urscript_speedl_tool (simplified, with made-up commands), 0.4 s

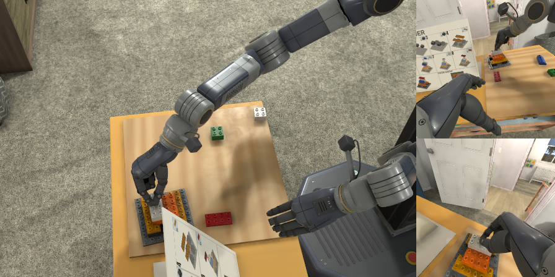R -130 1010 556, 4 88 -47, -97 -9 -25, 0, tips 17 43 124, 17 51 125, 7 44 64, -10 42 58, -22 41 52. L 190 983 524, -16 91 39, 92 0 38, 96, tips 15 12 123, 21 -106 124, 4 -106 125, -13 -107 122, -28 -104 102. Base. Camera 1103, 0 81 59, 100 0 0

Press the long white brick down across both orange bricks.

right: speedl(in_tool([0.007, 0.001, -0.015, -0.01, 0.00, -0.01]), a=5)
right: rq_move(255)
right: set_thumb([-0.002, -0.014, 0.010])
right: set_index([-0.004, 0.013, 0.011])
right: set_middle([0.000, 0.003, -0.002])
right: set_ring([0.000, 0.002, 0.000])
right: set_little([-0.001, 0.000, -0.003])
left: speedl(in_tool([0.000, 0.000, 0.000, 0.00, 0.00, 0.00]), a=5)
left: rq_move(0)
left: set_thumb([0.000, 0.000, 0.000])
left: set_index([0.000, 0.000, 0.000])
left: set_middle([0.000, 0.000, 0.000])
left: set_ring([0.000, 0.000, 0.000])
left: set_little([0.000, 0.000, 0.000])
set_base([0.000, 0.000, 0.000])
